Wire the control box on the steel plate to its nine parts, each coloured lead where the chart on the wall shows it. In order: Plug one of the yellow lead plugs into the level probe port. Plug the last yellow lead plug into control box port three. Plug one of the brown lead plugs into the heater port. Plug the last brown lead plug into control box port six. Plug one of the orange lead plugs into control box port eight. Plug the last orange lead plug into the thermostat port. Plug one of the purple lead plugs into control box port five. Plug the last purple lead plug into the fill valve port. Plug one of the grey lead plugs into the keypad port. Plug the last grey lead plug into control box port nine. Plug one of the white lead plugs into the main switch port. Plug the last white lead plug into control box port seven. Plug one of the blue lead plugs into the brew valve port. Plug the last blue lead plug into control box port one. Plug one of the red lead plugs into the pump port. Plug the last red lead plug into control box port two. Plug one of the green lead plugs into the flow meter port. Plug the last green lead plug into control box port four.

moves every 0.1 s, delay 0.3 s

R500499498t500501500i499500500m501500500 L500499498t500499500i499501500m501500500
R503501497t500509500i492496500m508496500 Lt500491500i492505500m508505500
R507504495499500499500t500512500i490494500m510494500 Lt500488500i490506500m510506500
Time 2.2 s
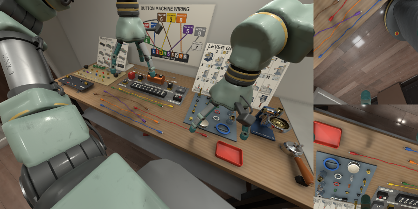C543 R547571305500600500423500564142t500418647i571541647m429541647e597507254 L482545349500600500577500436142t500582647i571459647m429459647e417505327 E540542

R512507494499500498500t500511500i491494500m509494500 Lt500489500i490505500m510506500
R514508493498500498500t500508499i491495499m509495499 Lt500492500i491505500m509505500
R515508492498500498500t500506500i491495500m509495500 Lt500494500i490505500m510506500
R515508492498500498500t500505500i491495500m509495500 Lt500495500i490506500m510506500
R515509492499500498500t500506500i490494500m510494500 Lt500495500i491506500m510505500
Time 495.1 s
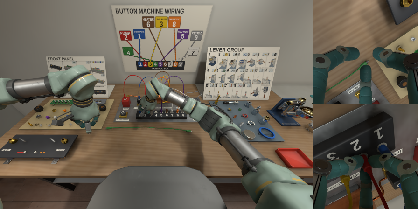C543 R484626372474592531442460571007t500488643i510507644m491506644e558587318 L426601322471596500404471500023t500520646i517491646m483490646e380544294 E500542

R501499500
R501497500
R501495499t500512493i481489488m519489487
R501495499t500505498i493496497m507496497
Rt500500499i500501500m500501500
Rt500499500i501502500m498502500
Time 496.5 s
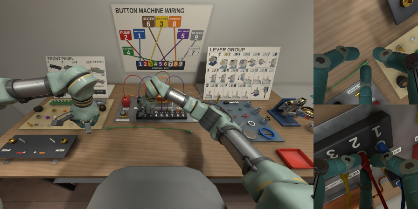C543 R484624371474592530442460571013t500485644i512508644m489507645e558585318 L426601322471596500404471500023t500520646i517491646m483490646e380544293 E500542

R517468481494490491500t500499502i503501501m496502501 L508512515500498500500
R522473476493486487500t500497502i504501501m495502501 L508512516500498500500
R526476474492484485500t500496502i504502502 L508512516501498500500
R534481474491483484500m497501501 L507512515501498500500
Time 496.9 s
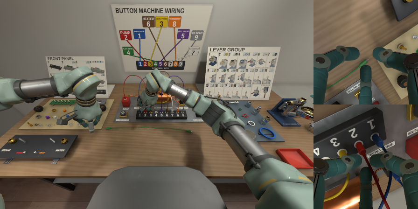C543 R486615369475593528439462570013t500485643i512508644m488507645e560580319 L427603325471596499404471499023t500520646i517491646m483490646e381545295 E500542

R541486475491483484500t500498501m498501501 L508512515501498500500
R550491476491483484500 L508512515
R555495477491483485500t500499501 L508512516500498500500
R559497478491483485500 L508512516
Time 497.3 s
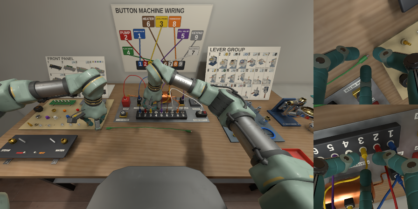C543 R495608361487598517423480560022t500481646i516510646m484509646e564568322 L430608331471596499404471497023t500520646i517491646m483490646e384548298 E500542

R560498478491483484500 L508512516500498500500
R560498478491484484500 L508512515
R559499477491484484500e529480492 L507512515501498500500
R557501478491484484500e526484492 L507512515501498500500
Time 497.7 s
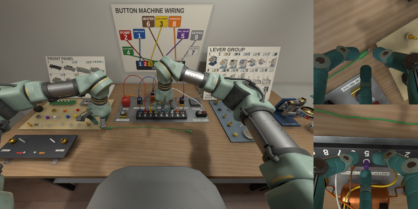C543 R512607353502600506411499545023t500480647i517510646m483510647e573559321 L432612336471596498404471495023t500520646i517491646m483490646e388551301 E500542

R553506479491484485500e523487492 L507512515
R543519483493487488500 L508512516500498500500
R532534487495491492500 L508512515500498500500
R519540492 L506511512
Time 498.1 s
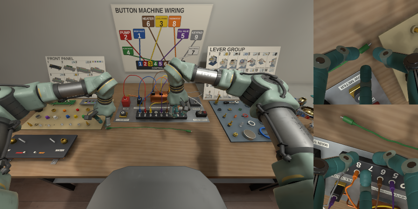C543 R532607346519598498406519527023t500480647i517510646m483510647e584552318 L434617341471596498405471493023t500520646i517491646m483490646e391554304 E500542

R510537496 L505507510
R503523498
hold
hold
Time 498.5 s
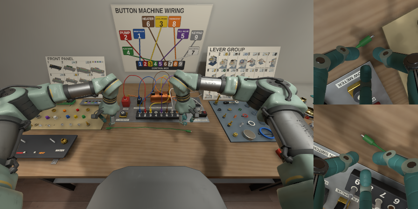C543 R542617342528596495406529516023t500480647i517510646m483510647e589554316 L436621346471596497405471491023t500520646i517491646m483490646e395557307 E500542

hold
hold
L500499499
hold
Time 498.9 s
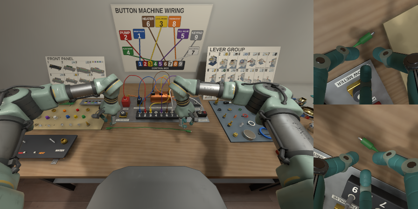C543 R542621342528596495406529516023t500480647i517510646m483510647e590558316 L437621347471596497405471491023t500520646i517491646m483490646e397557308 E500542

R500500499 L499500499
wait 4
L499506497500499500500
L497514495
L495522493501498500500
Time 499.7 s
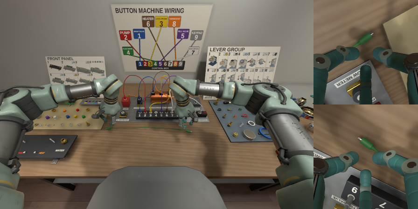C543 R542622342528596495406529516023t500480647i517510646m483510647e590558316 L436622347471596497405471491023t500520646i517491646m483490646e396558308 E500542

L495523493501498500500
L497521494
L499517497
L500514498
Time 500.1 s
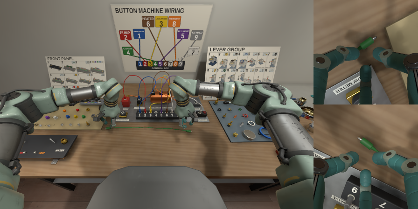C543 R542622342528596495406529516023t500480647i517510646m483510647e590558316 L435627346471596497405471490023t500520646i517491646m483490646e396560307 E500542

L500510499
L498506498
L495503498
L492503498
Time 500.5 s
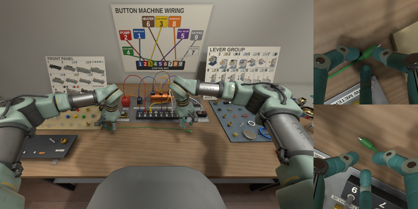C543 R542622342528596495406529516023t500480647i517510646m483510647e590558316 L435633345471596497405471489023t500520646i517491646m483490646e395565306 E500542

R500499500 L491503498
L493503498t500501501
hold
L498501498t500501501i501499500
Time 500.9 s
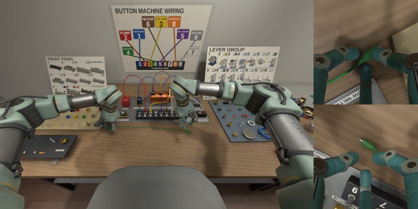C543 R542622342528596495406529516023t500480647i517510646m483510647e589558317 L433633346471596497405470488023t500520646i517491646m483490646e394565306 E500542

hold
Li497501501m503501501
Li497502501m503502501
Lm504502500
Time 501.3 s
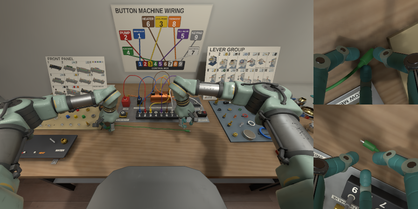C543 R542622342528596495406529516023t500480647i517510646m483510647e589558316 L432634345471596497405471489023t500520647i516490646m483490646e393566305 E500542

Lt500499500i499500500m501500500
Lt500495498i496502497m505502497
Lt500494498i494503497m506503497
Li495503497m505503497
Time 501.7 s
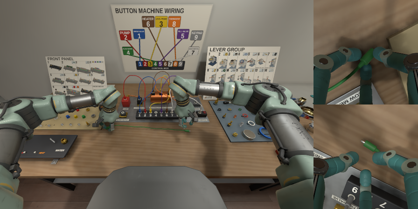C543 R542622342528596495406529516023t500480647i517510646m483510647e589558316 L432634345471596497405471489018t500520647i514492647m486492647e393566305 E500542

L499500499
Lt500495498i495504497
Lt500494498i494504497m505504497
Lt500493497i493505496m506504496
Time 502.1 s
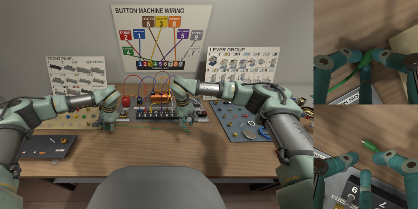C543 R542622342528596495406529516023t500480647i517510646m483510647e590558316 L432634345471596497405471488014t500518646i512493645m489493645e393566305 E500542

L500496498i492505496m508505496
L501492498t500492497i491506495m508505495
L505484499t500491497m509506495
L511477500t500492496i489506494m510505494
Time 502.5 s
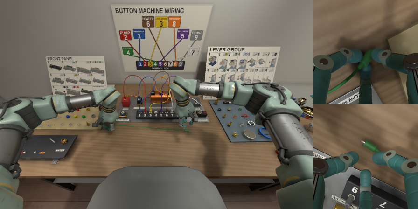C543 R542622342528596495406529516023t500480647i517510646m483510647e590558316 L431634345471596497405471489014t500518646i511493645m489493645e393566305 E500542

L520475500t500493497i489506494m511505494
L527476499i488506492m512505493
L532478498t500493497i488506493
L532480497
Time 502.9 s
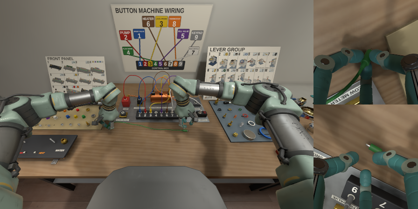C543 R542622342528596495406529516023t500480647i517510646m483510647e590558316 L433629345471596497405471489009t500514644i511494645m490495644e394563305 E500542

L524485498
hold
Li488505493
hold
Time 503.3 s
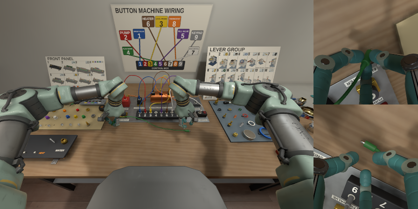C543 R542622342528596495406529516023t500480647i517510646m483510647e590558316 L443623345471596497405471489009t500514645i510495644m490495644e399559310 E500542

hold
hold
R502507497 Lm513504493
R503515494
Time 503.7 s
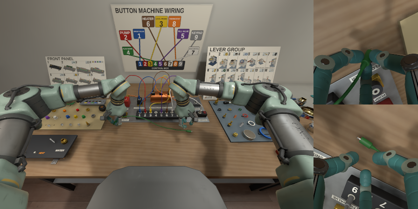C543 R542622342528596495406529516023t500480647i517510646m483510647e590558316 L445622345471596497405471489009t500514645i510494644m490495644e401558311 E500542

R505523492500500499500
R505524493
R504522495
R502518497
